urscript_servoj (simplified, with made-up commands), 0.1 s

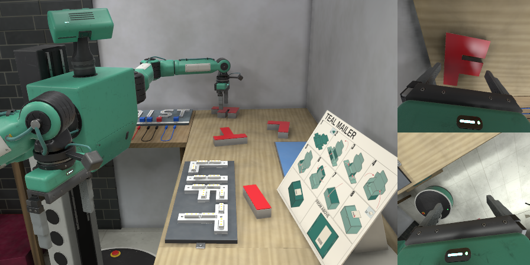R joints -26 88 52 109 97 -115 19, 405 -562 223, 0 0 -100, 0 -100 0, 110. L joints 90 110 -91 81 90 -89 -24, 272 829 62, 0 0 -100, 8 -100 0, 110. Torso joints 516. Base. Camera 862 -1034 606, -35 87 -34, 93 35 -4
right: servoj([-0.4477, 1.5325, 0.9033, 1.8954, 1.6902, -2.0130, 0.3272])
right: rq_move(0)
left: servoj([1.5642, 1.9124, -1.5815, 1.4132, 1.5760, -1.5513, -0.4197])
left: rq_move(0)
set_torso([0.516])
set_base([0.000, 0.000, 0.0000])

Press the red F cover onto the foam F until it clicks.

left: servoj([1.5583, 1.9137, -1.6086, 1.4108, 1.5835, -1.5195, -0.4237])
set_base([0.000, 0.000, -0.0001])
